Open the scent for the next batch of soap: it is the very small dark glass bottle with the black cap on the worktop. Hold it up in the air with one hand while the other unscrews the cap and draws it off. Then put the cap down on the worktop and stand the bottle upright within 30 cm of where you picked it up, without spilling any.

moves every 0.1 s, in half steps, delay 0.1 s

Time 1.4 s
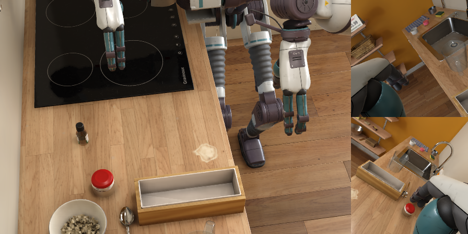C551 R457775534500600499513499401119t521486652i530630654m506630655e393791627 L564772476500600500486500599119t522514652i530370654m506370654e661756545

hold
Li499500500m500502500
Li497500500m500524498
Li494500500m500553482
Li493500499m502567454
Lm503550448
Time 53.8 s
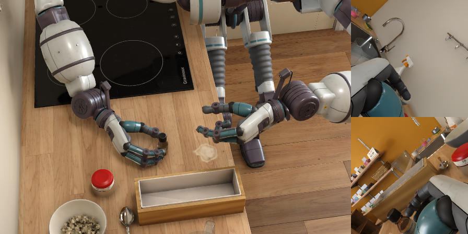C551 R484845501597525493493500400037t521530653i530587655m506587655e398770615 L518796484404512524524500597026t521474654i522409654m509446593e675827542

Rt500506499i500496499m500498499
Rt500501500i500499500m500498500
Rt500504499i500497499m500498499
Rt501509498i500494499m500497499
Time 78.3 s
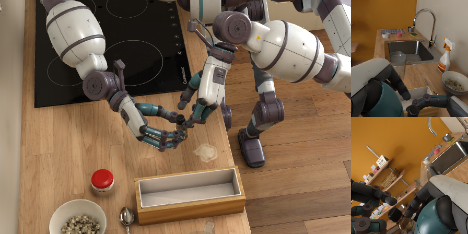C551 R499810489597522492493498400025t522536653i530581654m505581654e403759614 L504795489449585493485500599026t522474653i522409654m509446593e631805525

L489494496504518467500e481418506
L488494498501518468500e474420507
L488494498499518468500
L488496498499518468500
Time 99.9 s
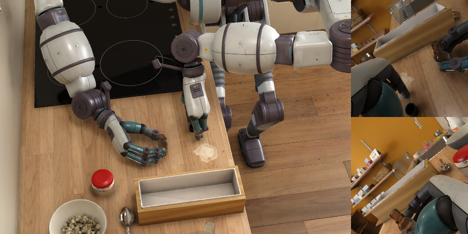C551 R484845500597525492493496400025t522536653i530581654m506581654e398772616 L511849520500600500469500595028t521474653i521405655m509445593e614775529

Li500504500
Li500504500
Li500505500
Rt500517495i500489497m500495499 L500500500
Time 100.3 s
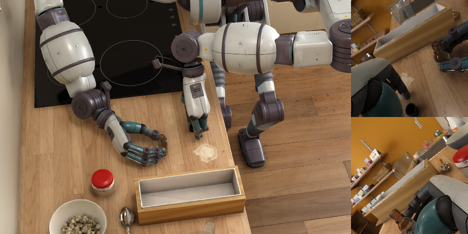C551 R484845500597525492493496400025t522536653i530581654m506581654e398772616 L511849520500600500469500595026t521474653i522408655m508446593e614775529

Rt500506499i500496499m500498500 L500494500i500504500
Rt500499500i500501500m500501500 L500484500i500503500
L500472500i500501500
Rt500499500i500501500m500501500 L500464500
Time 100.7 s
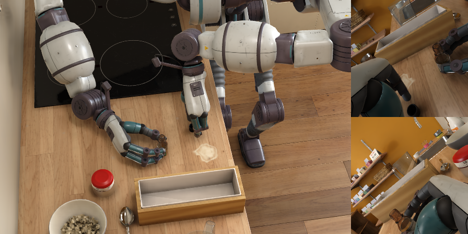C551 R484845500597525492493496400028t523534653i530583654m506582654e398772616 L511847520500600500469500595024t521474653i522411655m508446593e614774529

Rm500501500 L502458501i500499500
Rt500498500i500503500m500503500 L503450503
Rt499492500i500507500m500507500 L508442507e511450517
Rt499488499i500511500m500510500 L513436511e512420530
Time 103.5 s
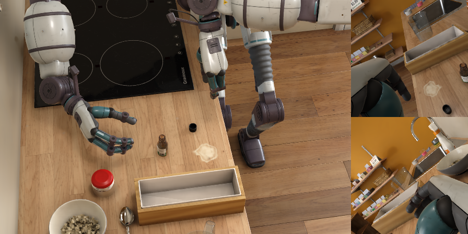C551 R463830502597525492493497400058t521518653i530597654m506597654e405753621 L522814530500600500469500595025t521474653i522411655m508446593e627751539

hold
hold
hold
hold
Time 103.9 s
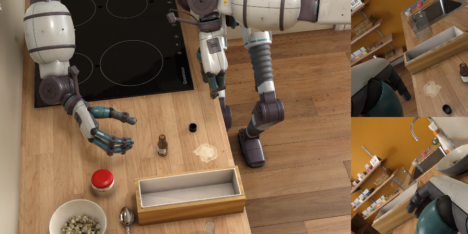C551 R463830502597525492493497400058t521518653i530597654m506597654e405753621 L522814530500600500469500595025t521474653i522411655m508446593e627751539

done
